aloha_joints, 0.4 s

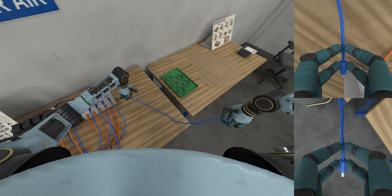R joints 1 121 -42 128 95 -40 31, 286 -433 1054, 0 0 -100, 99 -14 0, 2, tips 19 -9 130, 19 9 129, -19 12 130, -19 -12 130. L joints 40 26 -54 84 45 -92 21, 490 139 970, 1 0 -100, -92 38 -1, 2, tips 19 9 130, 19 -9 129, -19 -11 130, -19 13 130. Torso joints 892. Base. Head 0 60. Camera 120 -1 1576, 51 0 -86, 0 -100 0
[0.705, 0.445, -0.940, 1.472, 0.793, -1.609, 0.363, 0.02, 0.019, 0.009, 0.130, 0.019, -0.009, 0.129, -0.019, -0.011, 0.130, -0.019, 0.013, 0.130, 0.015, 2.113, -0.740, 2.226, 1.665, -0.701, 0.533, 0.02, 0.019, -0.009, 0.130, 0.019, 0.009, 0.129, -0.019, 0.012, 0.130, -0.019, -0.012, 0.130, 0.892, 0.000, 0.000, 0.000, 0.002, 1.039]

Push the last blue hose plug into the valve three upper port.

[0.655, 0.642, -0.834, 1.908, 0.922, -1.833, 0.550, 0.00, 0.019, -0.010, 0.119, 0.019, 0.019, 0.112, -0.019, 0.020, 0.111, -0.019, -0.019, 0.111, -0.044, 2.044, -0.573, 2.272, 1.584, -0.809, 0.585, 0.00, 0.019, 0.010, 0.119, 0.019, -0.019, 0.112, -0.019, -0.019, 0.112, -0.019, 0.019, 0.112, 0.891, 0.000, 0.000, 0.000, 0.002, 1.038]
